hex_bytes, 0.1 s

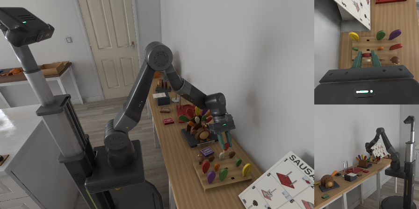R 307 590 527, 18 83 -53, -97 5 -25, 27. Base. Camera 744, -3 53 84, 100 5 0

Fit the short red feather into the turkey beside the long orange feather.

76F7F46AC86F7CF7CFFFF800800800
